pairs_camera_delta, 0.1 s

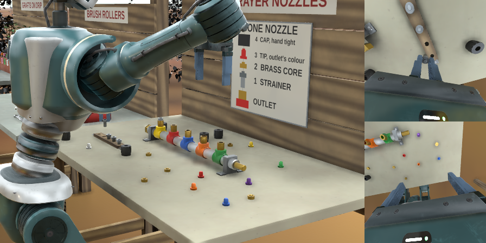R 78 -113 1387, 0 98 21, 53 18 -83, 110. L -296 -13 2045, 0 98 22, -99 -3 11, 17. Base. Camera 499, 0 -98 -21

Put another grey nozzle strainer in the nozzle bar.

R: position x=+0 y=+0 z=+0 | L: position x=+46 y=-8 z=-27 rotation rx=-0.1 ry=+0.0 rz=+0.1 grip=-17 | base forward=+0 left=+0 turn_left=+0.0
